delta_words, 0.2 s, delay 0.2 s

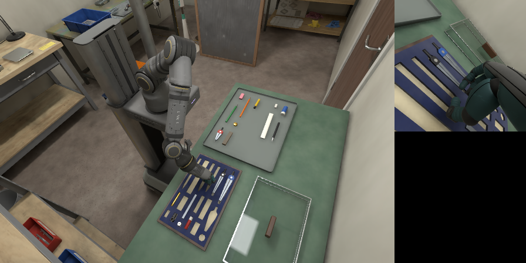R -49 755 336, 0 100 0, 87 0 -49, 10, tips 15 24 90, 15 55 91, 6 37 63. Base. Camera 799, -8 79 61, 99 11 0

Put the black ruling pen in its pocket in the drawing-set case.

R right 88 away 80 tipaway 0 close 1t500501500i500500500m500500500 B500500500
